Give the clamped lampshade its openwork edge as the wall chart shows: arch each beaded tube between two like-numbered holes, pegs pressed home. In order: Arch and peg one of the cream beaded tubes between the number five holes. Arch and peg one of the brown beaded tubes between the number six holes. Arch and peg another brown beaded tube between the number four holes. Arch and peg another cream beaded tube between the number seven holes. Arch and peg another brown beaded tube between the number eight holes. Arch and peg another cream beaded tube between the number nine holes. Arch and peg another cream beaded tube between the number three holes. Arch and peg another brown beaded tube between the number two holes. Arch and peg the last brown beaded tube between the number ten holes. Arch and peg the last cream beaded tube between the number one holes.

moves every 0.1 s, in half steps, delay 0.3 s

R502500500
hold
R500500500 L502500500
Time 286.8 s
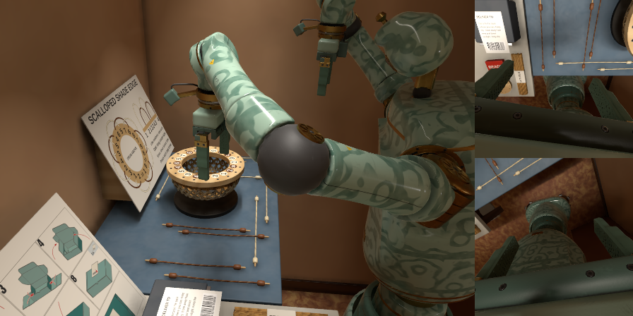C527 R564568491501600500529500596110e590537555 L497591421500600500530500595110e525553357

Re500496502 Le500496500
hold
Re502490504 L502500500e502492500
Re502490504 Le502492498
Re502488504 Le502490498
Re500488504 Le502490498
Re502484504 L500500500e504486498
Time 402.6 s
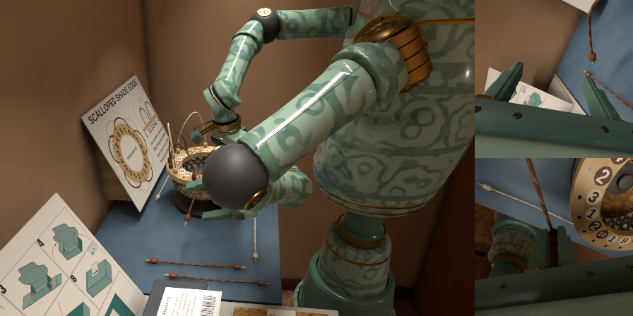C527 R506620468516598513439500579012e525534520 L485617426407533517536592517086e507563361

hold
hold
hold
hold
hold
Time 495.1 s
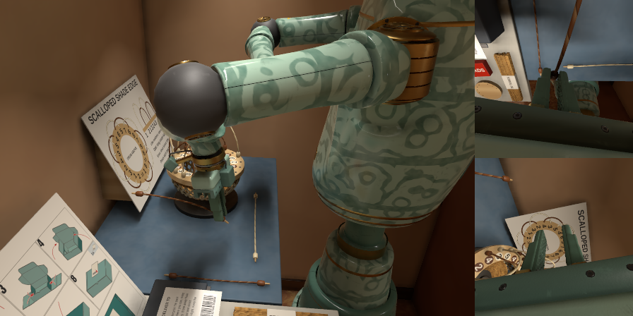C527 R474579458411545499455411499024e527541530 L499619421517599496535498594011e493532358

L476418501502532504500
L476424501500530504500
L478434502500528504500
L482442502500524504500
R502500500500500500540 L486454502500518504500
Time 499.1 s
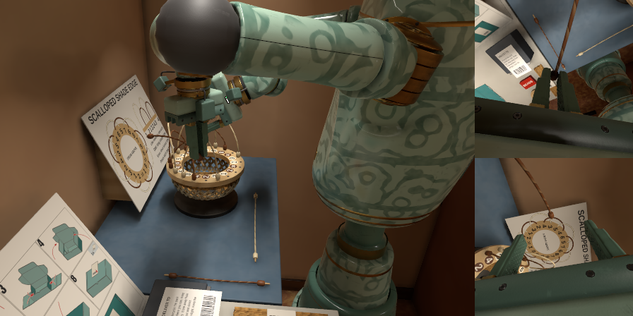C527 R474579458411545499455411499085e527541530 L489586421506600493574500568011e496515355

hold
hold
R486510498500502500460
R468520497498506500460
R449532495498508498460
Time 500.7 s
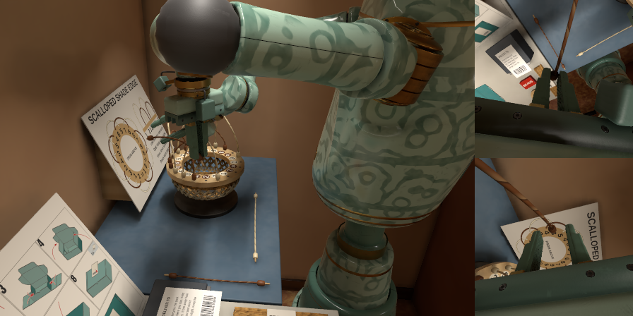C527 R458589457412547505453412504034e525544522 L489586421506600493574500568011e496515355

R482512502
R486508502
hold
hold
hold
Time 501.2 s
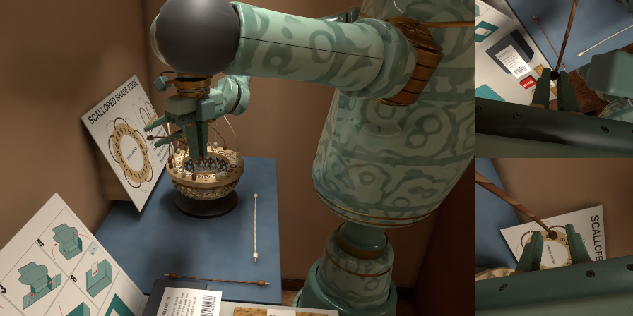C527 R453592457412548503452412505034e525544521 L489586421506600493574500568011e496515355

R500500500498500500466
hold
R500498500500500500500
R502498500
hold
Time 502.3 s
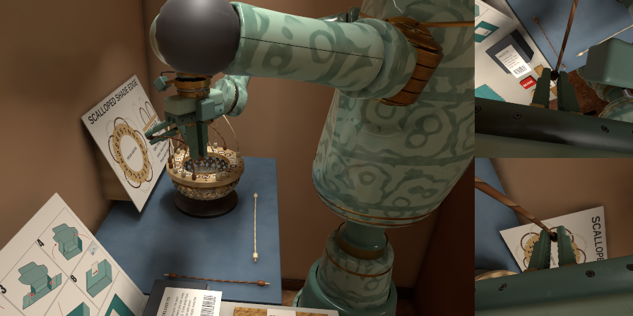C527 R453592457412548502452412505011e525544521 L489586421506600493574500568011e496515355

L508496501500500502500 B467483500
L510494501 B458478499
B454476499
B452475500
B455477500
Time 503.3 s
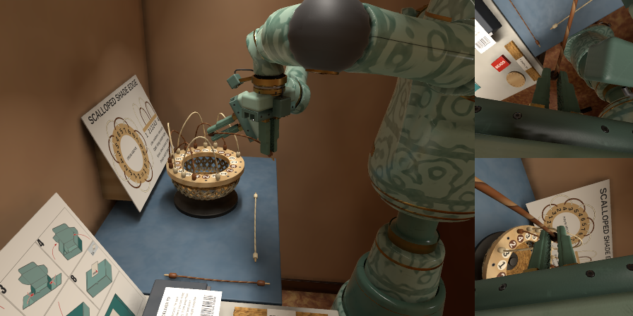C527 R493592465412548503452412506011e565544529 L529585429506600494574500567011e535515362

hold
hold
hold
hold
hold
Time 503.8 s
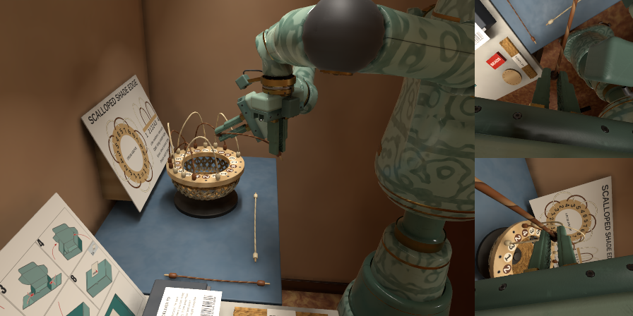C527 R494592465412548503452413506011e567544529 L530586430506600494574500567011e538515363

hold
hold
hold
R507502507497504494500 L492504501502506504500
R510508517493508489500 L480510502507512507500
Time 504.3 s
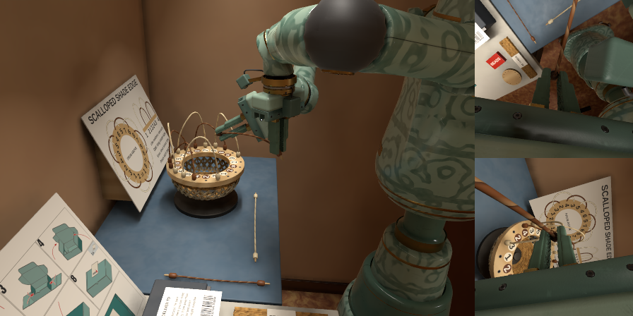C527 R495592465412548503452412506011e567544529 L530586430506600494574500567011e538515363

R515512527488512481500 L470516505509518513500
R522516532483516476500 L463520508512522517500
R524516536483520474500 L459522510514526519500
R524518536481520474500 L455524511518526518500
R524518532479518476500 L455524513520526516500
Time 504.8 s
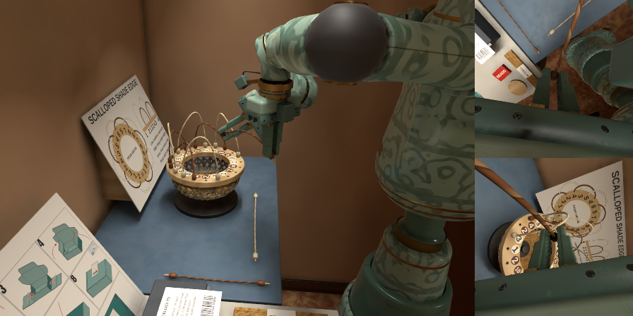C527 R498595471420559505442420518011e568545533 L525589431498600500582502558011e538519361

R523518528475520477500 L454524519520528516500
R523518524474520479500 L454524523522528514500
R523518524472520481500 L452526523521526512500
R522518520472518485500e518510534 L452524525523526512500
R520518516470518487500e518510532 L455524529523526510500
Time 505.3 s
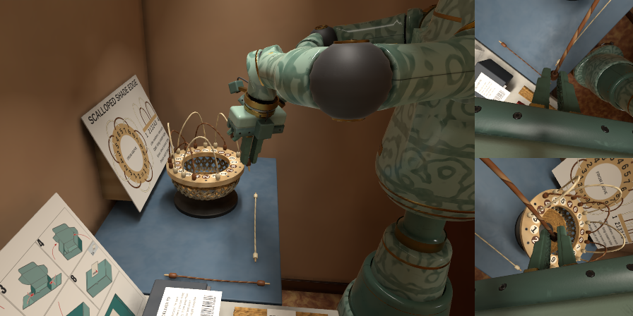C527 R504600479436576504433441544011e571547541 L512596436487597519593506536012e540529356

R520516514469520489500 L457524533525528507500
R517516512467520494500 L460526537525528503500
R515518510467518495500 L460524539524526501500
R515518508468518497500 L462524540524526501500
R513518507468520501500 L464524542526526499500
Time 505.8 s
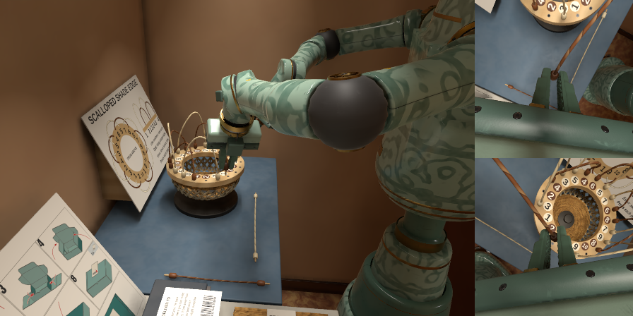C527 R510605483444583492438465570011e577551550 L500603444489590542599506513012e540538357

R508518503468520503500 L467526544526526495500
R506518501468518505500 L469526546523526493500
R502520502469518507500 L471528547521524494500
R494528499475516507500 L480534553517520494500
R487536493483512506500 L490540555514514497500
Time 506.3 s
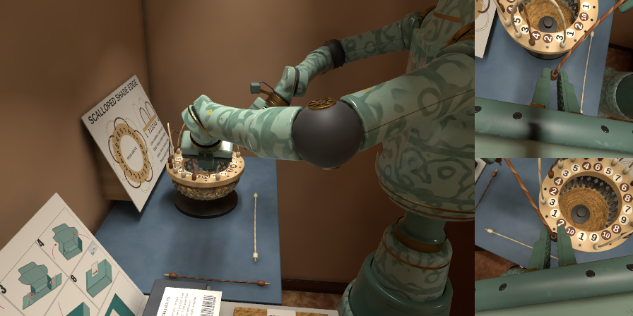C527 R512611484441577478452488587011e586561557 L491610455505578562599502489012e536550369

R481536490490506505500 L499538548508508497500
R481532490494502503500 L504532538
R489518493 L504520522
R498506498
L500498500
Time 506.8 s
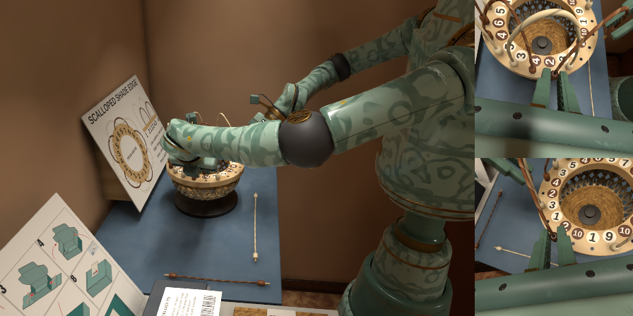C527 R509619482435571472461500592011e590570554 L488619468516570569597500478012e535560388

hold
hold
R492506497504500496500 L503502506504500498500
R483514494505500493500 L503506512506500497500
R487514495506500495500 L503506508504500498500
R496512496502500498500 L502504504
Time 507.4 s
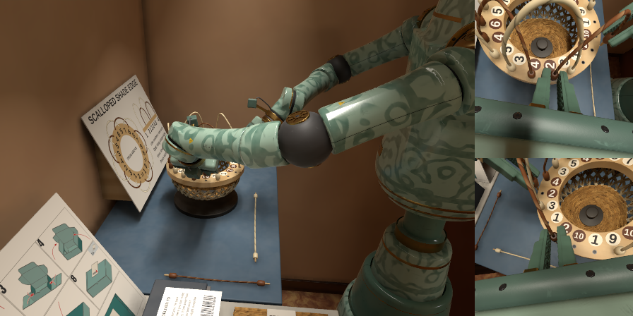C527 R508621482435571472461500592011e589570553 L488620469516570569598500478011e535561390

R500510500 L502504500
R502510500 L502508500
R502508500e498498498 L500508500
R502508500 L500508500
hold
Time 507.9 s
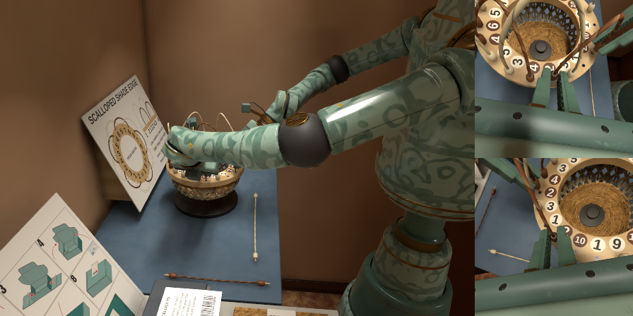C527 R505624481437574474461499592011e587570550 L489622470517568571598499478011e536562392

hold
hold
R502506498 L502506500
R500508498 L502512500
R500512498 L502514500
R500512498 L502514500
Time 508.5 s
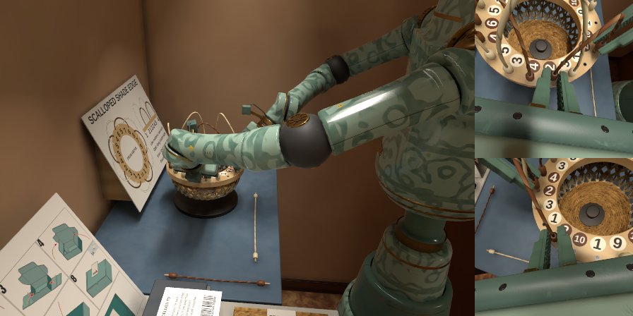C527 R506625482437573474461499592012e587570550 L488623470517568571598499478011e536563393

R500514498 L502516500
R500514498 L502516500
L502516498
hold
R500504498 L502512498
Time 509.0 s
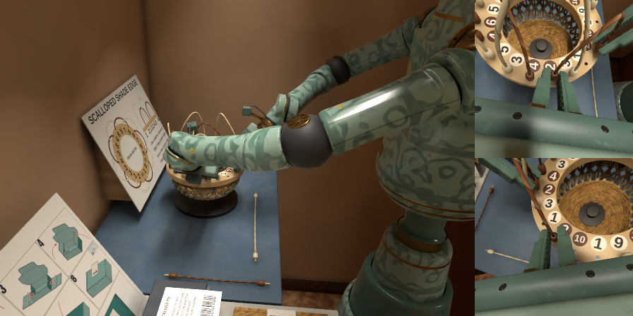C527 R506626482437573474461498592012e587570550 L488624471517567572598499478011e537564394

R500498498 L502506500
hold
hold
L502502500490500503500
L502502500484500504500
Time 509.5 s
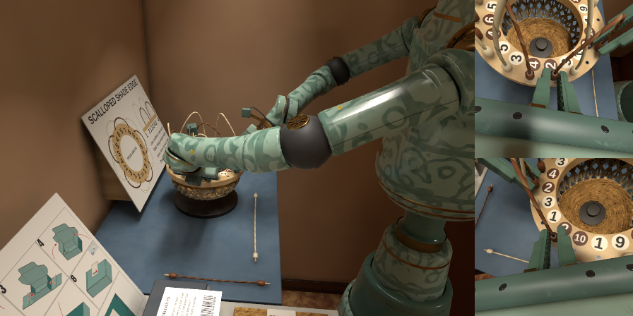C527 R506627482438574474461499592012e587570549 L488625470517568571598499478012e537564394

L502504500494500501500
L502506500508500497500
L502506500518500496500
L504506500520500496500
L504506500508500497500
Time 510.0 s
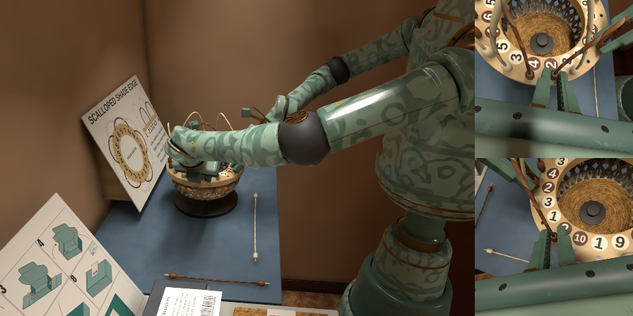C527 R506627482438574474461499592012e587570549 L488625470516572568598499478011e536563394

L504504502494500501500
L504504502490502501500
L504502500492502501500
L504504500
L504508500
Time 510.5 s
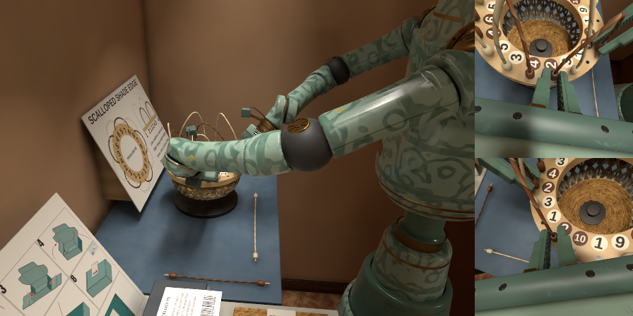C527 R506627482438574474461499592012e587570549 L488626470516567572598499479011e537564394

hold
hold
L504504500
L504500500
L504498500
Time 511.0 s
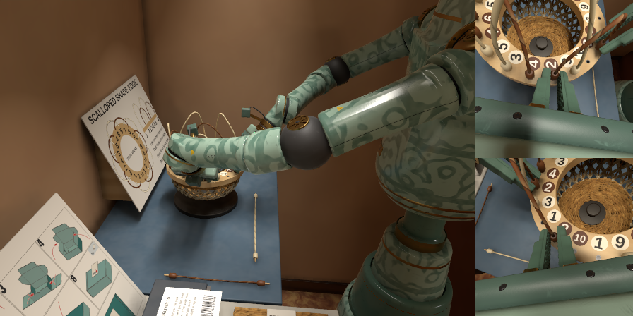C527 R506627482438574474461499592012e587570549 L488626470517568571598499478011e537564394

hold
hold
R502498498500500500510 L502498500500500498510
R502498498500500500508 L504498500500500498509
hold
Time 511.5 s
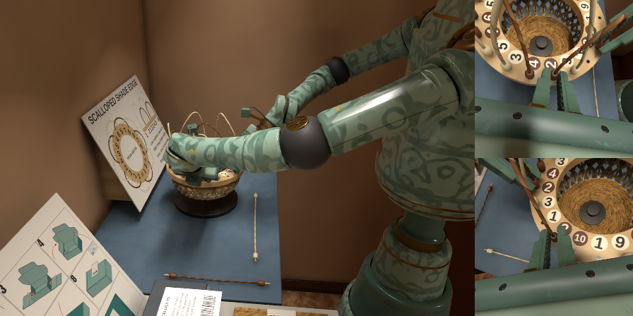C527 R506627482438574474461499592012e587570549 L488626470516569571598499478011e537564394

hold
R509490505 L497490492
R521474512 L493476477
R532464521506500503500 L494470460496504504500
R539466530515502504500 L495478454491508509500
